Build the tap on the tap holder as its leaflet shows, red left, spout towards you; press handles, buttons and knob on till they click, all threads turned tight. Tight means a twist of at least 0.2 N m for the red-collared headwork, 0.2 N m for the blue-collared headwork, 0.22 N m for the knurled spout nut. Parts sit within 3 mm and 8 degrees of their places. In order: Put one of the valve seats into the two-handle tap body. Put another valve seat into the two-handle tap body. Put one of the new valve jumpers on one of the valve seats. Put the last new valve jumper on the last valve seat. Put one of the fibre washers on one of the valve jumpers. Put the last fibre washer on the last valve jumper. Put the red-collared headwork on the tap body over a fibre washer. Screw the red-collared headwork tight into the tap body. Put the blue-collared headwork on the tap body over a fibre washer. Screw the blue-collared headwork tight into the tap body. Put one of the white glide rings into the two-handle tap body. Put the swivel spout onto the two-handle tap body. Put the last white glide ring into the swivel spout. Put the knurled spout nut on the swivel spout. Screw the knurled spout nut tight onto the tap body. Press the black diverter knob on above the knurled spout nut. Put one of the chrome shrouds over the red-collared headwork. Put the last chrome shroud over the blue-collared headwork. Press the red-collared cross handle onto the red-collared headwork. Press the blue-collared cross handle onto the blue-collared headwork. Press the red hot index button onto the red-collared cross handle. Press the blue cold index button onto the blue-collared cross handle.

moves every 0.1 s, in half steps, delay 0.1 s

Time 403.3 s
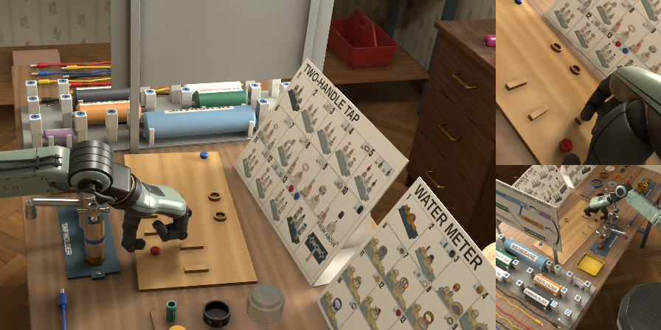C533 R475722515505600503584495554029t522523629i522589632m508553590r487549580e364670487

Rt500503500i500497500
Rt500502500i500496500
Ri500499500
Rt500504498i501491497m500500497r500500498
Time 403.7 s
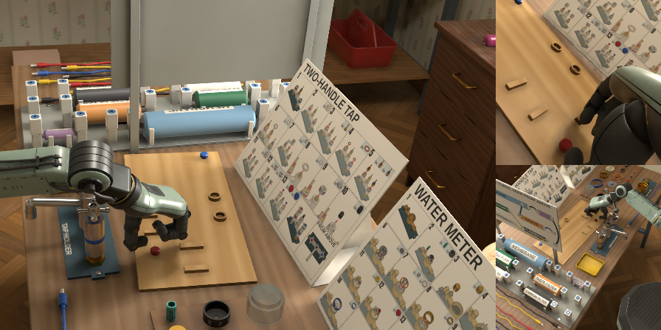C533 R475722515505600503584495554021t522528629i523583630m508552590r487549580e364670487

Rt500499500i500499500m500500499r500499500
R500506500t500502501r500500501
R498516499t500501501i500501501r500500501
R498524499t500500501i500501500m500500501
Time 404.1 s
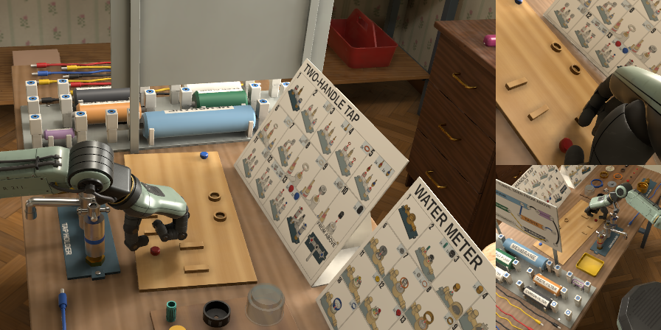C533 R475723515505600503584495554018t522529628i523580630m508552588r487548579e364670487

R500528500t500500499
R500524500t500503499i500498499m500500499r500500498
R500518500t500501500i500500501m500500501r499500500
R500510500t500504501i500496501r500500501
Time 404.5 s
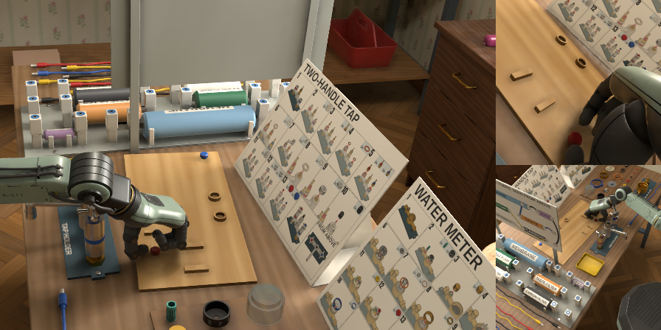C533 R475729515504600503584495555016t522531628i523580630m508552589r487548579e364670487

R500504500t500504501i501496501m500500501r500500501
Rt500504500i501495500
Rt500503500i501494500
Rt500503500i500495500
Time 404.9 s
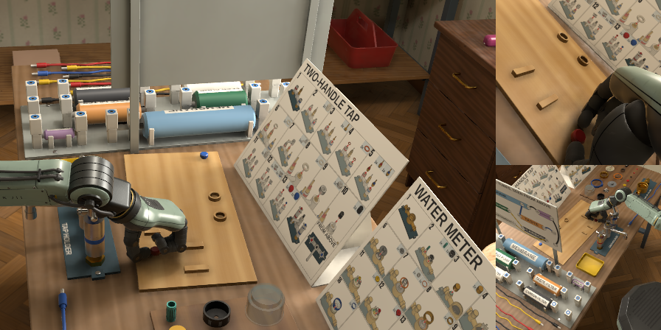C533 R475730515505600503584495554010t522535629i524575631m508552590r486548580e364670487

Ri500495500
Rt500500499
Ri501498498m500500499r500500499
Rt500501498i501498498m500500496r500500496
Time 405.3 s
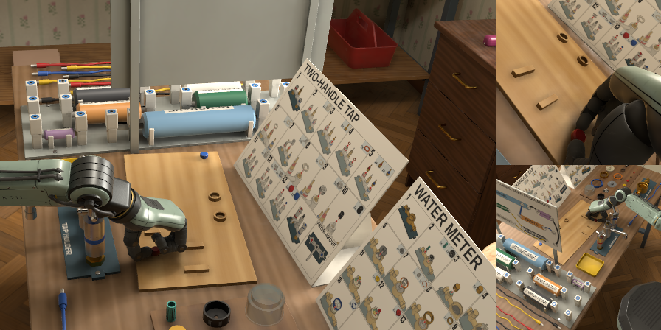C533 R475730515505600503584495554007t522536629i524571631m508552590r486548580e364670487

Rt500503499i500497499
Rm500500496r500500496
R500494500i500497499m500500496r500500497
R500478500t500503499i500496499m500500496r500500497
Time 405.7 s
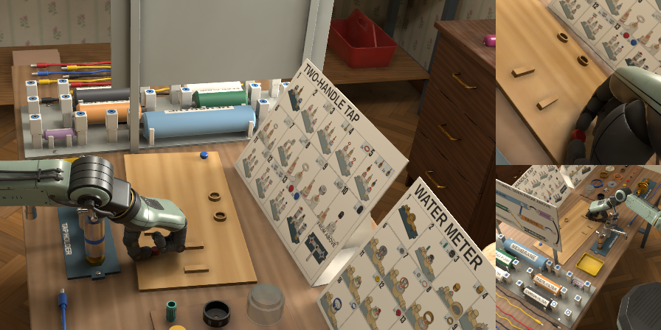C533 R475730515505600503584495554006t522537629i524571631m508552586r486548576e364670487

R497458501500496500500m500500496r500501497
R494436504500492500500
R491420507500488500500
R483410515499484502500
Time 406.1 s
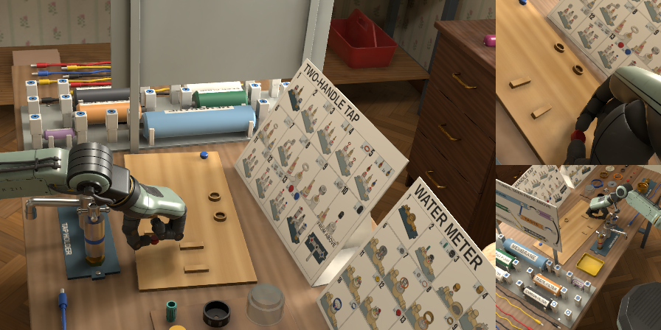C533 R474719516505600503581494558005t522537629i524570631m508552581r486549572e364670487

R473408524499480502500
R462412530499478502500
R453418537501478503500
R442426546501478503500
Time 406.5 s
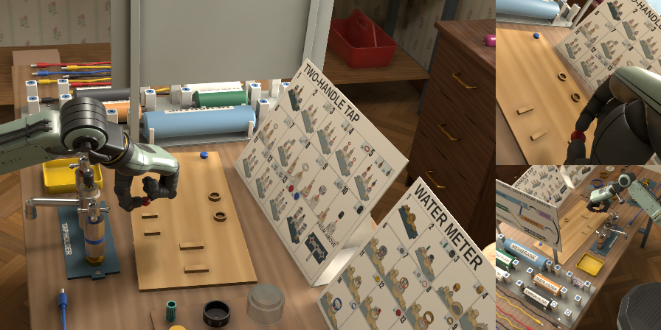C533 R467698521505600503572494569005t522537629i524570631m508552580r486549572e365670488

R436440551499478502500
R429456557501478503500
R424474560501480503500
R423494561501480503500
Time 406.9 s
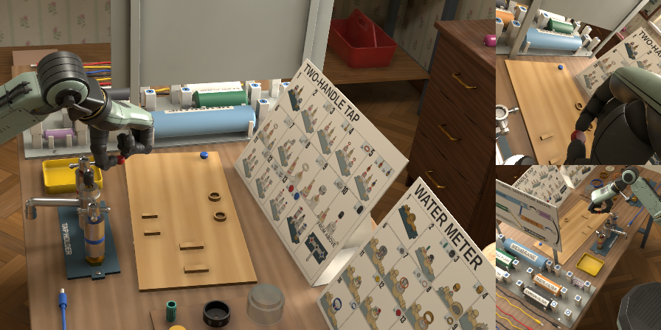C533 R452686533504600504560494580005t522537629i524570631m508552580r486549572e360671488

R430514555501482503500
R448534542501486503500
R467542528502490501500
R484540513502492501500
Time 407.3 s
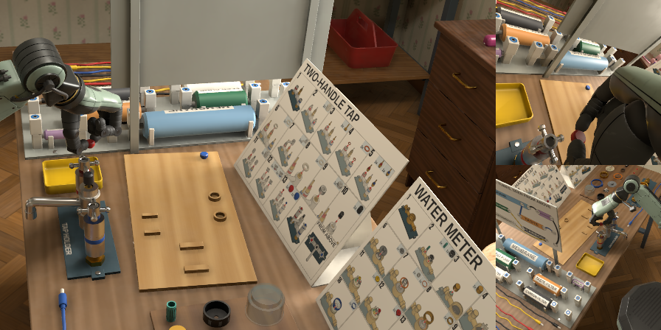C533 R439691543503600504550495587005t522537629i524570631m508552580r486549572e352671487

R492530503
hold
hold
R500500500
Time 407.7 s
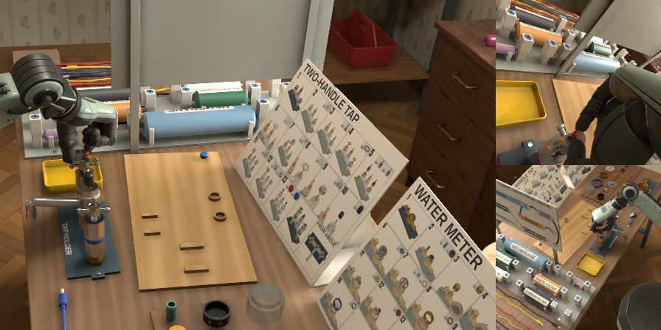C533 R437696544503600504548495588005t522537629i524570631m508552580r486549572e350671486

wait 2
R499502502
R499506502500498500500
R500508500t501503499i501496497m500501499r500501499
R502508501
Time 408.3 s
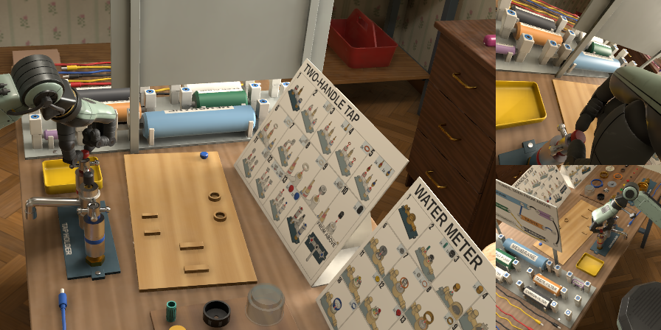C533 R437697544502600505547495588005t522537629i524570631m508552580r486549572e350671486

R500510500
R500508500
R500504500
R500502500
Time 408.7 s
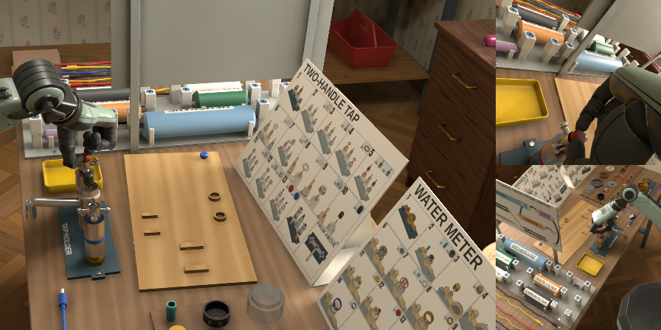C533 R437698544502600505547495588006t523537629i524570630m508553580r486550571e349671486

hold
hold
hold
Rt500502499i500498499
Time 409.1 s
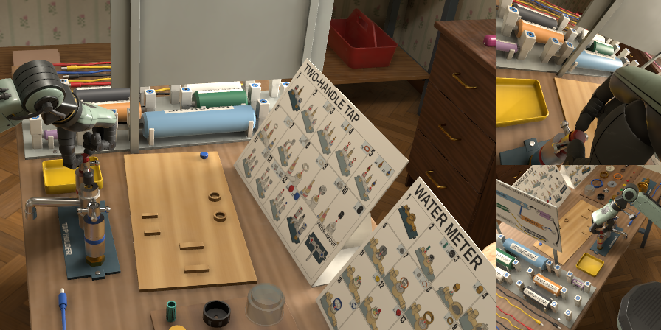C533 R437698544503600505547495588006t523537629i524570630m508553580r486550571e349671486

Rt500501500i500499500
Rt500499500i500501500
hold
Rt500498500i500501500
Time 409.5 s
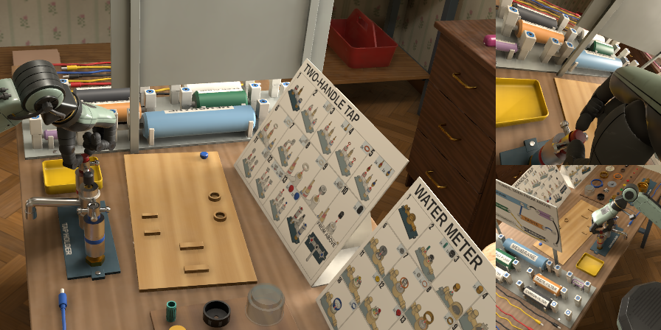C533 R437698544503600505547495588007t523536629i524571631m508553580r486550571e349671486

Ri500501500
Rt500498500i500502500
R500496500
R500494500t499503500i500497500m500499510r500498509
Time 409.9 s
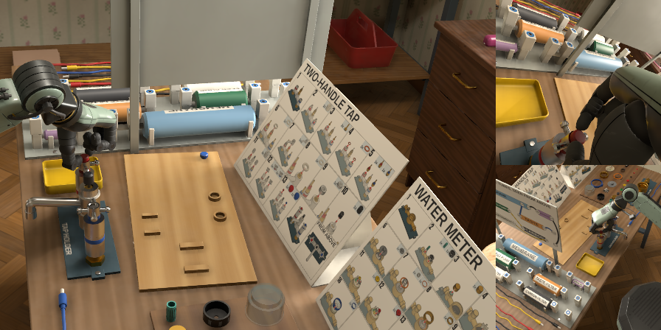C533 R437698544503600505547495588010t523534629i524573631m508553580r486550571e349671486

R500496500t499505500i500495500
hold
Rt500500499i501495500
Rt501502498i501498498
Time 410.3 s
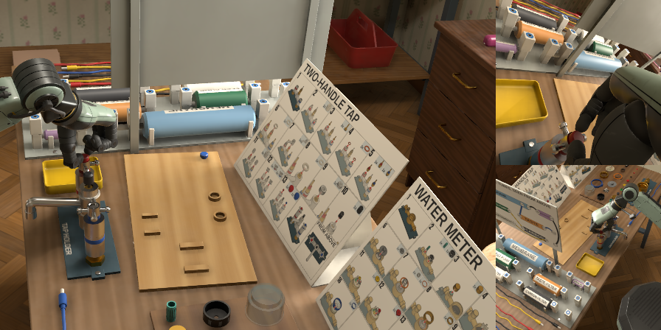C533 R437698544503600505547495588005t522537629i524569631m508552589r486548580e350671486

Rt501504498i501497498m500500497r500500497
Ri500497498m500500496r500500496
Rt500505499i500495498
Rt500505498m500500496r500500496
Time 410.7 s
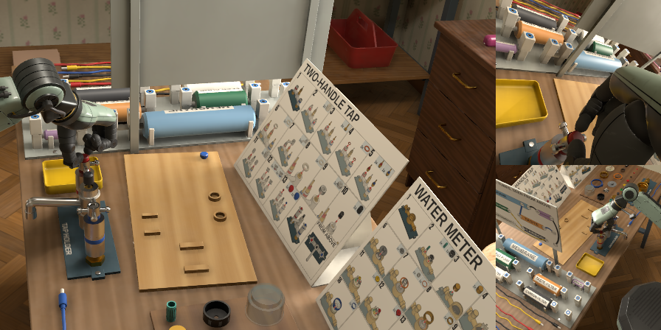C533 R437698544503600505547495588005t522537629i524569631m508552586r486548576e350671486

Rm500500496
Rt500506498i501494497m500500496r500500497
Rt500507497i501493496m500500496r500501497
Ri501493497m500500496r500501497
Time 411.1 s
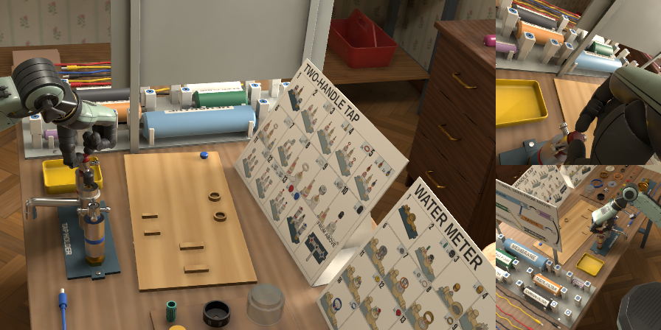C533 R437697544503600505547495588005t522537629i524569631m508552581r486549573e350671486

Rt500506498i501494497r500501497
R500504500t501504498i501495497m500501497r500501497
R500506500t501505498i501494497
R500508500t501506498i501493497m500501498r500501498
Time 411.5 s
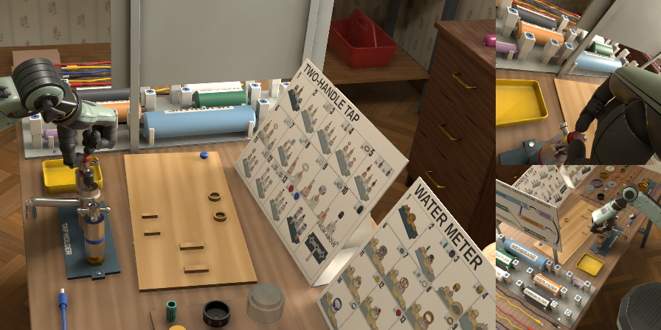C533 R437698544503600505547495588005t522537629i524569631m508553577r486550569e350671486

R500510500t501507497i502492496r500502498
R500514500t501508497
R500516500t501509496i502491495
R502500501
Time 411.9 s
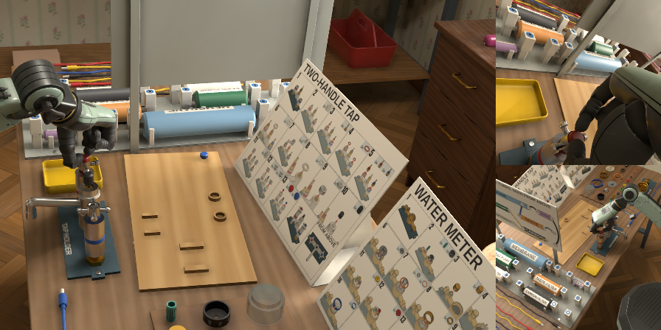C533 R437698544503600505547494588005t523537628i525569630m508554576r486552567e349671486

Rt500509497
hold
hold
hold
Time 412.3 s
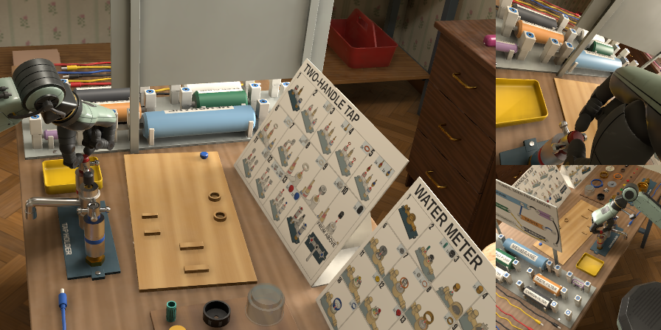C533 R437698544502600504547495588005t522537629i525569631m508554576r486552567e350671486

hold
R499498502
hold
R500496500t501508497i501492496
Ri501491495
Ri501492496
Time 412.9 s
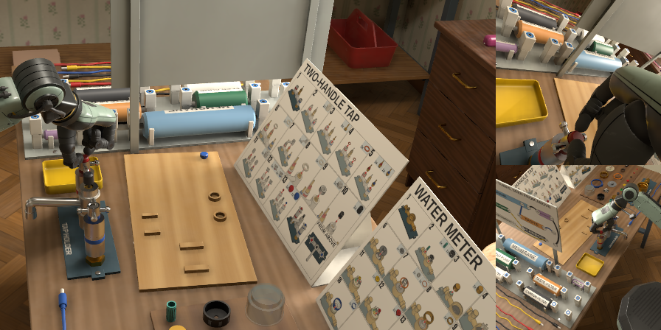C533 R437698544502600504547495588005t522537629i525569631m508554576r486552567e349671486

Rt501507497
Rt501505498i501494497
Rt500502499i500498499
R500498500t500499500i500501500
hold
Rt500499500i500502500
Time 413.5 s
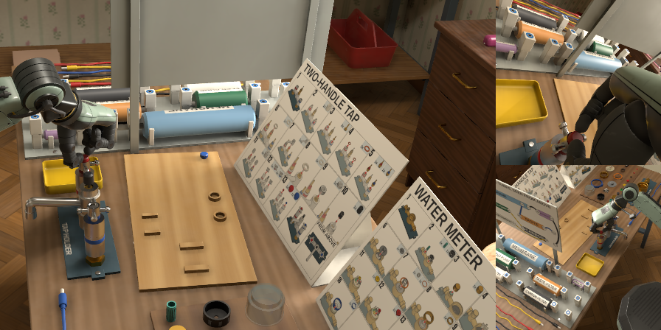C533 R437697544503600505547495588006t522537629i524569631m508554576r486552567e350671486

Rt500498500i499505500m500499503r500499503
Rt500495500i499508500m500500507r500498506
Rt500496499i499507499m500500507r500499507
Rt500499500m500500507r500499506
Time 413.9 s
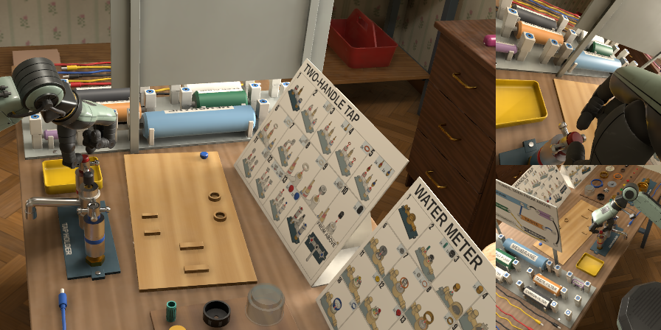C533 R437697544503600505547495588012t522533629i523575631m508553581r486551571e350671486

Rt500502500m500499506r500499506
R502498501t500499500i500503500m500499505r500498505
R505486504500502500500m500500504
R512476513500504500500t500498500r500499502
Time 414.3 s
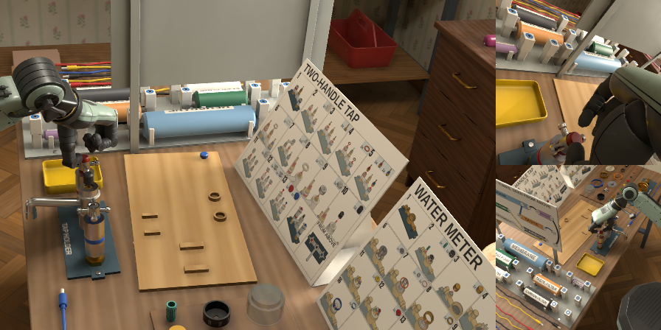C533 R437696545503600505547495588015t522532629i523580630m508552589r486549579e350671487

R530476532500506500500
R550484551500508500500
R565498563500510500500
R573506571500512500500
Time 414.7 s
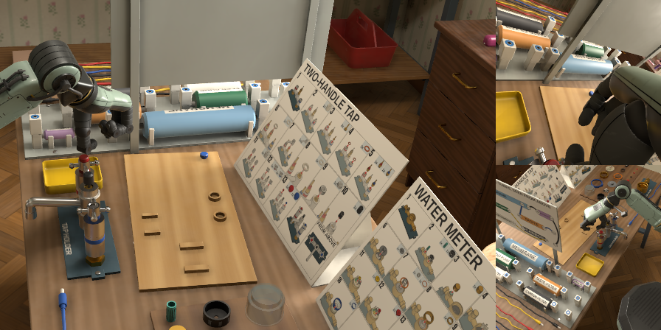C533 R447693555502600504553495585016t522532629i523580630m508553590r487548580e362670492

R572512573501514498500
R572518573501514498500
R570522572503516499500
R571524570503516497500
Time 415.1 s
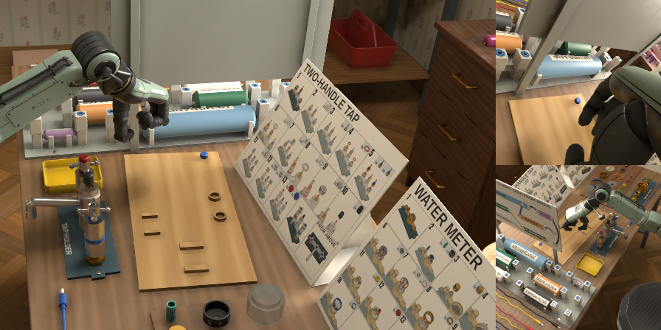C533 R463697571502600503562496579016t522532629i523580630m508553590r487548580e376666502

R571530570502516496500
R569534569501516498500
R566536566501514498500
R562538560502514496500
